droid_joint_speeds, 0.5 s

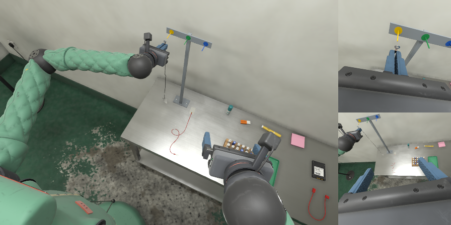R joints 23 102 37 130 -67 83 40, 440 -393 743, 72 20 -66, 22 -97 -7, 110. L joints 89 27 -71 113 -153 93 73, 835 -20 540, 93 0 -36, 0 -100 0, 4. Torso joints 675. Camera 203 -330 1235, 44 19 -88, 43 -90 2

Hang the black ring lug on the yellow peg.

[0.00, 0.00, 0.00, 0.00, 0.00, 0.00, 0.00, 0.00, -0.01, -0.01, 0.00, -0.05, -0.01, -0.04, -0.02, 1.00, 0.000]
